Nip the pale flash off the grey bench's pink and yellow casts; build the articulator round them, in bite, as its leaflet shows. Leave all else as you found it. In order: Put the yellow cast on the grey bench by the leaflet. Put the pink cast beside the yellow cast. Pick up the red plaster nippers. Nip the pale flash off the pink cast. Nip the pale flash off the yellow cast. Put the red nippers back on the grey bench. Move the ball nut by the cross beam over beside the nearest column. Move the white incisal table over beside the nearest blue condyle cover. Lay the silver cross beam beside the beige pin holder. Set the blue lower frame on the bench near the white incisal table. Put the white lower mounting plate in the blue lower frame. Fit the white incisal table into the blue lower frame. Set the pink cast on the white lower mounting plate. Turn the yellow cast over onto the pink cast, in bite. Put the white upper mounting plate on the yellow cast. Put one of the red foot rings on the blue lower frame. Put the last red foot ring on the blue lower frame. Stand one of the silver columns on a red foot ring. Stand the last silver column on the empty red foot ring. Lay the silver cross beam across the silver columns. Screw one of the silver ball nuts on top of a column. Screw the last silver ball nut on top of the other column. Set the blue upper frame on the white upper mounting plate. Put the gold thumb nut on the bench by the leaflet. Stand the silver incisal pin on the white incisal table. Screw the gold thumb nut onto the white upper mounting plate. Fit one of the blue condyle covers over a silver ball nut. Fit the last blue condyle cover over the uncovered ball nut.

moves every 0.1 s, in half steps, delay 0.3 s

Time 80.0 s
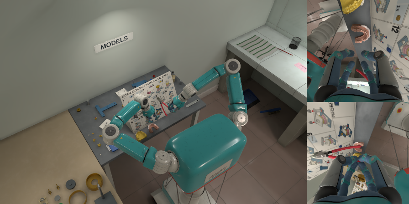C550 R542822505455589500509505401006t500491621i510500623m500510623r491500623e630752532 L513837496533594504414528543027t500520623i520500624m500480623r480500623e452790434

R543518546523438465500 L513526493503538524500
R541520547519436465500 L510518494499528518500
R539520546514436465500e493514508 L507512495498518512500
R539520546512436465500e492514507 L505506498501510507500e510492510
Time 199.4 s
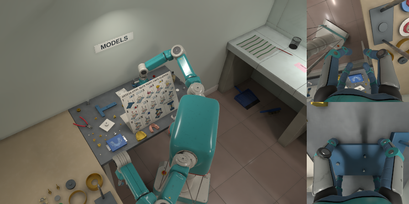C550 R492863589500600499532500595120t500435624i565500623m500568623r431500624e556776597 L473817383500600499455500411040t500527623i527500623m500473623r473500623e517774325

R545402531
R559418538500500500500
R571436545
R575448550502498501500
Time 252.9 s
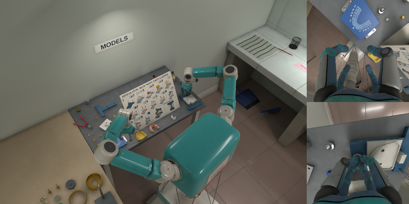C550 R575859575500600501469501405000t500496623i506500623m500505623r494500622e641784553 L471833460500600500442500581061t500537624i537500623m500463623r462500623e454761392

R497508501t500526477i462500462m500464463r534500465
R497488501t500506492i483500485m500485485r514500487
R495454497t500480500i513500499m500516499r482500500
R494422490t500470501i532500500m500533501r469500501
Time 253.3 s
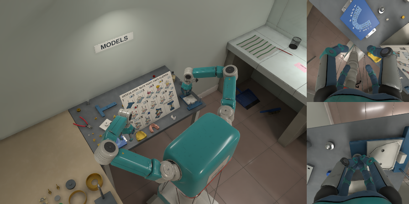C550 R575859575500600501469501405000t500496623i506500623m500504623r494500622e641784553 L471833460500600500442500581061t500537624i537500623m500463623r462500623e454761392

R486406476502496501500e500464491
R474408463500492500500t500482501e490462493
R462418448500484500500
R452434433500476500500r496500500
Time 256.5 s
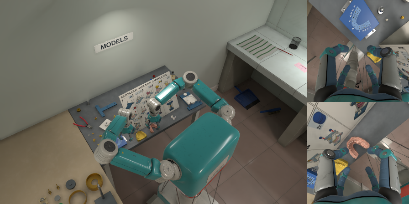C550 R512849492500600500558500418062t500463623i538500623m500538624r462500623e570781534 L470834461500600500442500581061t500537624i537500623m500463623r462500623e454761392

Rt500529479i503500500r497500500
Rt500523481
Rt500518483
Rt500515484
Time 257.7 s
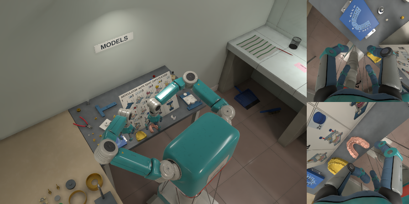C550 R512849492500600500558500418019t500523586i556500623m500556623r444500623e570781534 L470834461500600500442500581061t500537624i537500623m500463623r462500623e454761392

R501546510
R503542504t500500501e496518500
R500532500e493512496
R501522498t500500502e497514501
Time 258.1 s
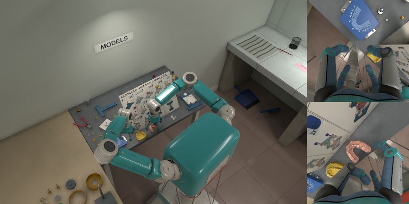C550 R512854494500600500558500418019t500523583i556500623m500556623r444500623e570785535 L470834461500600500442500581061t500537624i537500623m500463623r462500623e454761392

R503514499t500500501
Rt500500499
Rt500499498
hold
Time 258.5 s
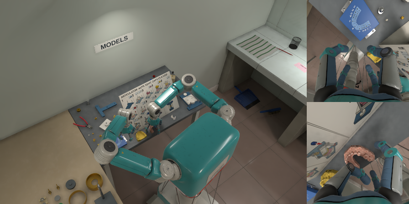C550 R512862494500600500558500418019t500523584i556500623m500556623r444500623e569788535 L470833461500600500442500581061t500537624i537500623m500463623r462500623e454761392

hold
Ri492500500r509500500
Ri487500500r513500500
Rt500501501i487500500r513500500
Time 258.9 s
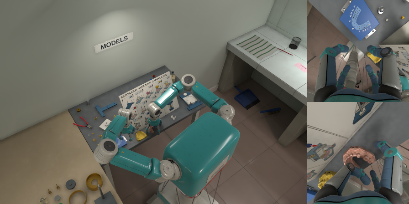C550 R512863494500600500558500418020t500523583i556500623m500556623r444500623e569789535 L470834461500600500442500581061t500537624i537500623m500463623r462500623e454761393

Ri488500500r512500500
Rt500501501i490500500r510500500
Ri490500500r510500500
Rt500499499i491500500r509500500
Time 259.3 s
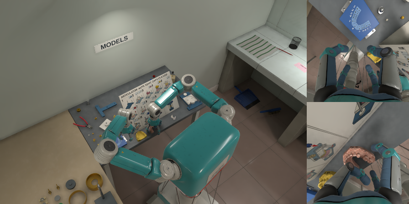C550 R512863494500600500558500418020t500523583i546500623m500556623r455500623e569789535 L470834461500600500442500581061t500537624i537500623m500463623r462500623e454761393

Rt500499498i491500499r510500499
Ri490500499
hold
hold
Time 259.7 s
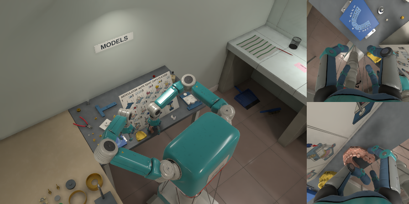C550 R512863494500600500558500418019t500523584i538500624m500556623r462500624e569789535 L470834461500600500442500581061t500537624i537500623m500463623r462500623e454761393

R501482498i491500499 L512504507
R502462501t500500501 L523512517
R512442511 L536522526
R526432523 L546528534
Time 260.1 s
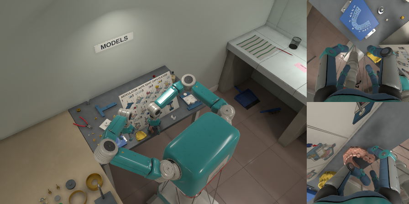C550 R512863494500600500558500418020t500523582i538500624m500556623r463500624e569789535 L470834461500600500442500581061t500537624i537500623m500463623r462500623e454761393

R545434538e554458531 L554534543
R559440550e570460538 L557538546
R568450559500502500500e580470541 L555534541
R571458563e586478539 L546526534502500501500
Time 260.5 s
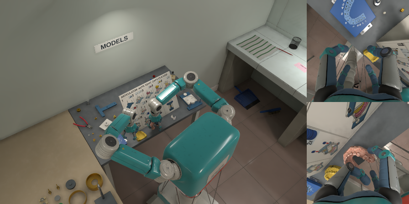C550 R515853497500600500558500418020t500523583i538500624m500556623r463500624e573783538 L477839466500600500442501582061t500537624i537500623m500463623r462500623e455762401

R572466564500502500500e590482535 L534520525
R574472565e593488530 L525516518
R574476565501502498500e593494525 L515508510
R574482565e594496519 L509502505
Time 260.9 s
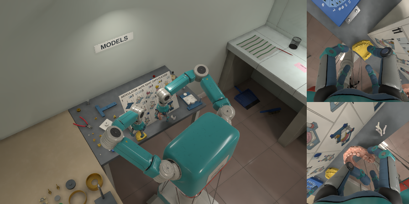C550 R529842510500600500557500418020t500523583i538500624m500556623r463500624e591776546 L488846476500600500442500581061t500537624i537500623m500463623r462500623e458765415

R576486566500502500500e595500513 L504500500
R575490568e596500507 L503498499
R575494568500502500500
R576498566
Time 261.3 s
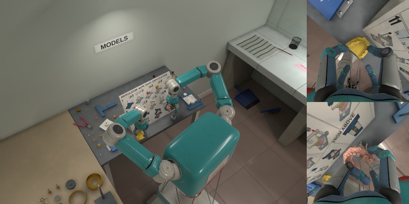C550 R546837526500600500556500417020t500523583i538500624m500556623r463500624e617774553 L492849478500600500442500581061t500537624i537500623m500463623r462500623e460766420

R576504566501502498500
R575510568
R573520567500502500500
R569530562500502500500
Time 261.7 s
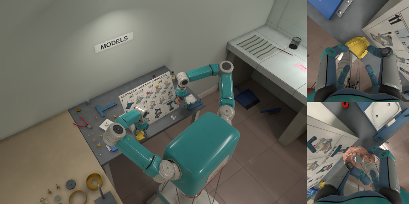C550 R561837539499600500555500416020t500523583i538500624m500556623r463500624e632775552 L492849479500600500442500581061t500537624i537500623m500463623r462500623e460766420

R556538548e543508487
R541542533
R525540520
R513534509500502500500
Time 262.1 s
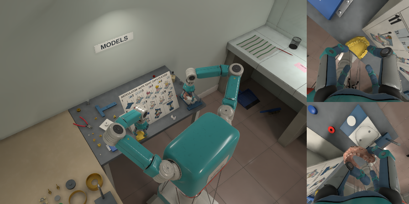C550 R576841554500600500554500416020t500523583i538500624m500556623r463500624e648778549 L492849479500600500442500581061t500537624i537500623m500463623r462500623e460766420

R504520505
R502510501
hold
hold
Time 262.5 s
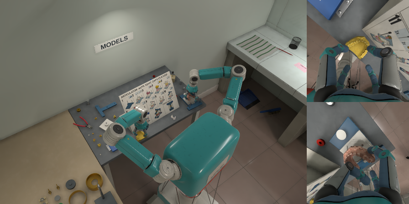C550 R582851560500600500553500415020t500523583i538500624m500556623r463500624e653780548 L492849479500600500442500581061t500537624i537500623m500463623r462500623e460766420

hold
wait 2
R504502497506498501500
R506508497512498502500
R506514497512498502500
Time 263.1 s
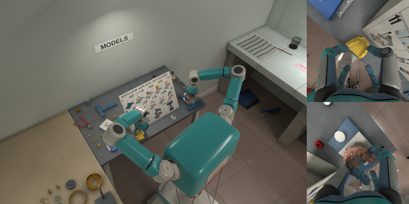C550 R582852560500600500553500415020t500523583i538500624m500556623r463500624e652781549 L492849479500600500442500581061t500537624i537500623m500463623r462500623e460766420

R503514499510498503500
R502514501
R502512501502500501500
R501508498
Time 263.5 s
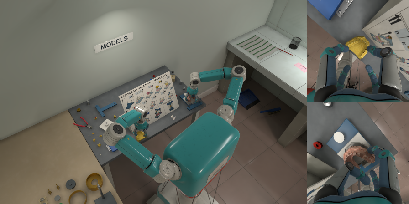C550 R583855560499600506554506416020t500523583i538500624m500556623r463500624e654781548 L492849478500600500442500581061t500537624i537500623m500463623r462500623e460766420

R501502498
hold
hold
Rt500501502i510500500r490500500
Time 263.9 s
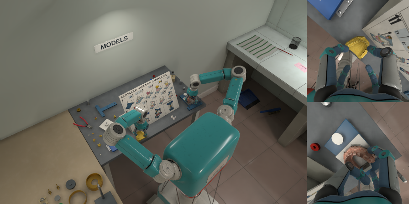C550 R583858560498600508554508416020t500523583i538500624m500556623r463500624e654782548 L492849479500600500442500581061t500537624i537500623m500462623r462500623e460766420

Ri513500500r487500500
Ri513500500r487500500
Ri511500499r488500499
R501498498i504500499r495500499
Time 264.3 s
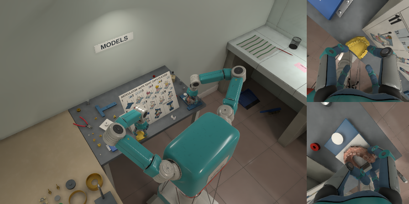C550 R583858560497600508554508416020t500523584i539500625m500556623r462500624e654782548 L492849479500600500442500581061t500537624i537500623m500463623r462500623e460766420

Ri500500499r498500499
Rt500500499
Rt500499498r501500500
hold
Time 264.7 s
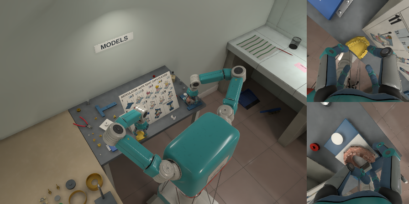C550 R583858560498600508554508416019t500524585i553500624m500556623r448500624e654782548 L492849479500600500442500581061t500537624i537500623m500463623r462500623e460766420

hold
R501480498
R502462496t500500501
R502444492t500501501
R505434487496500498500t500501502
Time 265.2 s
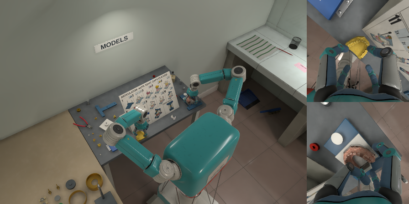C550 R583858560498600508554508416020t500523583i551500624m500556623r449500623e654782548 L492849479500600500442500581061t500537624i537500623m500463623r462500623e460766420

R508432481492500498500t500500501
R510440478490500497500t500500498
R511454479490500497500t500499498
R509466482492500498500
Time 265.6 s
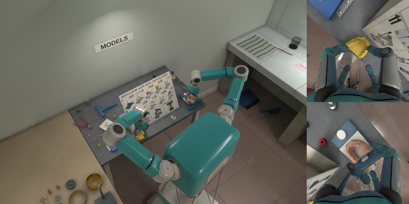C550 R584846558498600507554507416019t500523585i551500624m500556623r449500623e656779547 L492849479500600500442500581061t500537624i537500623m500463623r462500623e460766420

R506478489
R502486492
R502492496498500499500
R501496498t500501501
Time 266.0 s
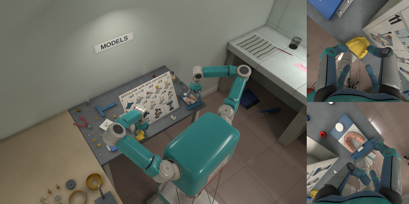C550 R586837554500600501554501416020t500523583i551500624m500556623r449500623e658777545 L492849479500600500442500581061t500537624i537500623m500462623r462500623e460766420

hold
Rt500501501
hold
Rt500499499
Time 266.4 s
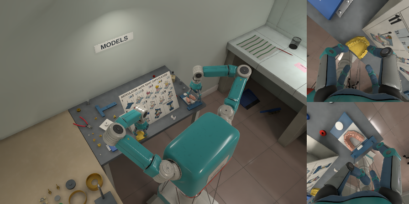C550 R586836553500600500554500416020t500523583i551500624m500556623r449500623e658776545 L492849479500600500442500581061t500537624i537500623m500463623r462500623e460766420

Rt500499498 Lt500492502i510500501m500490501r490500501
Lt500493502
Lt500487498i510500500m500490500r490500500
Lt500481493i510500500m500490500r490500500
Rt500500501 Lt500481492i510500499m500490499r490500499
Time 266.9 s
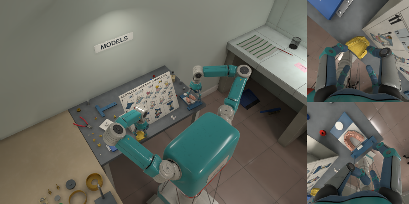C550 R586836553500600500554500416020t500523583i551500624m500556623r449500623e658776545 L492849479500600500442500581062t500534625i541500624m500458623r458500624e460766420

Lt500483491i509500499r491500499
Rt500501502 Lt500486492i506500499
Lt500488493m500498500
Lt500490494i502500500
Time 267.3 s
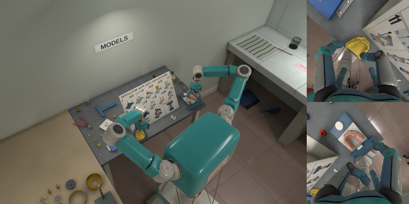C550 R586836553500600500554500416020t500523583i551500624m500556623r449500623e658776545 L492849479500600500442500581053t500513618i553500624m500447623r446500624e460766420

Rt500500499 Lt500490494
Rt500499498 Lt500491494
Lt500491494
Lt500491493
